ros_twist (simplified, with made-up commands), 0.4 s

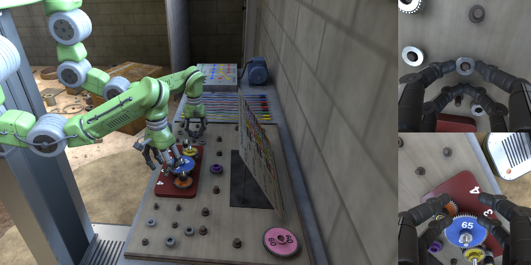R 444 -103 109, 1 0 -100, -87 50 0, 37, tips 19 -26 147, 18 26 146, -18 26 147, -18 -26 147. L 504 227 27, 0 0 -100, 99 17 0, 22, tips 19 19 146, 18 -19 146, -18 -6 146, -18 4 146. Base. Camera 653 -767 656, -11 84 -53, 99 11 -4

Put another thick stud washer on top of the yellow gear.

right_twist: {linear: {x: -0.029, y: -0.222, z: -0.058}, angular: {x: 0.00, y: -0.01, z: -1.18}}
right_gripper: {position: 0.037}
right_thumb: {thumb_x: 0.000, thumb_y: 0.000, thumb_z: 0.000}
right_index: {index_x: 0.000, index_y: 0.000, index_z: 0.000}
right_middle: {middle_x: 0.000, middle_y: 0.000, middle_z: 0.000}
right_ring: {ring_x: 0.000, ring_y: 0.000, ring_z: 0.000}
left_twist: {linear: {x: 0.000, y: -0.001, z: 0.000}, angular: {x: 0.00, y: 0.00, z: 0.00}}
left_gripper: {position: 0.007}
left_thumb: {thumb_x: 0.000, thumb_y: 0.000, thumb_z: 0.000}
left_index: {index_x: 0.000, index_y: 0.000, index_z: 0.000}
left_middle: {middle_x: 0.000, middle_y: 0.000, middle_z: 0.000}
left_ring: {ring_x: 0.000, ring_y: 0.000, ring_z: 0.000}
cmd_vel: {linear: {x: 0.000, y: 0.000}, angular: {z: 0.000}}
